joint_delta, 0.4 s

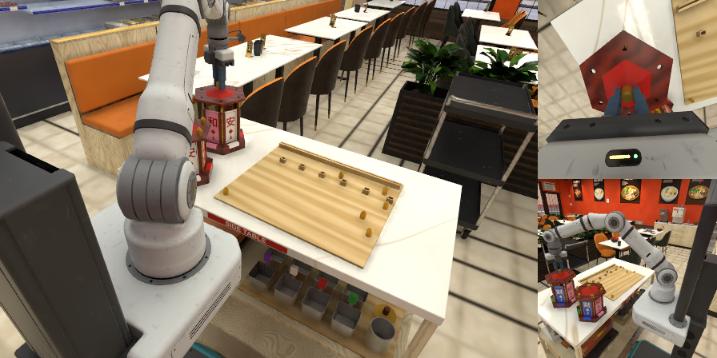R joints -26 42 68 0 70 47, 649 292 1132, 0 0 -100, -34 -94 0, 21. Torso joints 606. Base. Camera -255 -366 1528, 73 36 -58, 48 -88 6

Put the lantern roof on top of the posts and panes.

R500502503501494499490 B500500500
